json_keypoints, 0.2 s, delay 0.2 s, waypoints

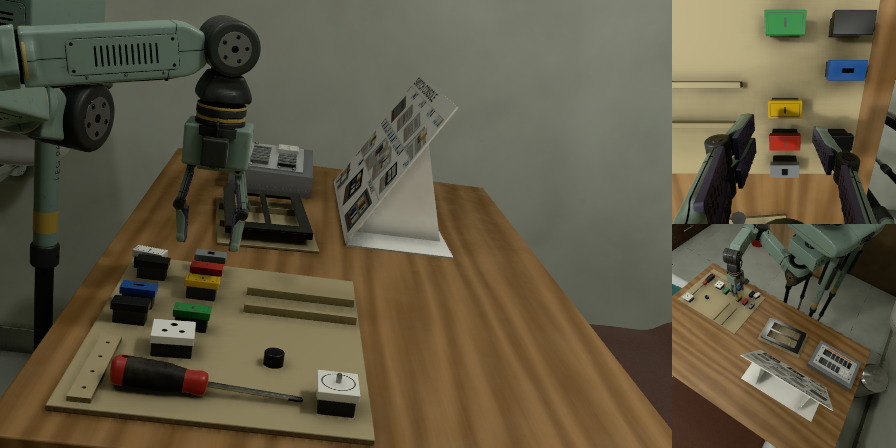R 547 -163 99, 0 1 -100, -96 -29 0, 58. Base. Camera 939 -1144 454, -21 93 -29, 95 26 14
{"arm": {"points": [547.2, -164.3, 219.2, 584.2, -152.0, 99.2, 509.6, -174.7, 99.2]}, "base": [0.0, 0.0, 0.000]}

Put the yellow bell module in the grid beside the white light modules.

{"arm": {"points": [548.9, -174.3, 195.8, 586.2, -162.0, 75.8, 511.6, -184.9, 75.7]}, "base": [-0.1, 0.1, 0.000]}
